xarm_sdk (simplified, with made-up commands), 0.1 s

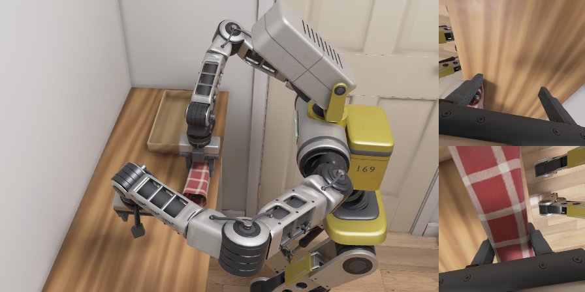R 374 8 66, 0 0 -100, -100 -1 0, 52. L 474 242 115, 1 -32 -95, 100 1 0, 102. Base. Camera 213 934 952, 9 -76 -64, -99 -11 0
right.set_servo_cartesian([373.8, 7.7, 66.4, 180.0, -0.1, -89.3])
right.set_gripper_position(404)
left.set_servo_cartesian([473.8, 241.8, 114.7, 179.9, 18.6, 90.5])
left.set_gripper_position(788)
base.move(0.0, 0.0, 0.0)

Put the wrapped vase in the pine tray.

right.set_servo_cartesian([378.0, -9.0, 112.4, 180.1, -0.3, -89.4])
right.set_gripper_position(328)
left.set_servo_cartesian([473.6, 241.9, 114.9, 179.9, 18.6, 90.5])
